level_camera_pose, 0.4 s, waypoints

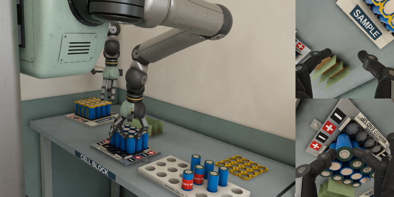R -40 422 1082, -5 99 16, -100 -5 1, 25, tips 0 -23 144, 23 78 145, 0 20 146, -23 78 145. L -157 358 1415, 0 100 0, 3 0 100, 46, tips 0 33 144, 23 -103 129, 0 -31 146, -23 -102 129. Base. Camera 511, 1 25 97, 100 -5 0
R490605521495599516400495501025t500500500i500500500m500500500r500500500 L461589604500600500503500600046t500500500i500500500m500500500r500500500 B500500500

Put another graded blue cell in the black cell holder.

R490606522496600507400495502010t500525489m500464480 L461590604500600500503500600047
